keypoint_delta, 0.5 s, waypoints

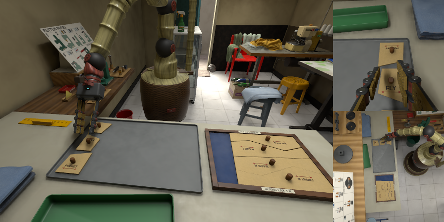R -312 388 471, -5 70 -71, -100 0 7, 36. Camera 470, 0 55 84, 100 1 0

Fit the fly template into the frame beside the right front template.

R496537499495501501495501502
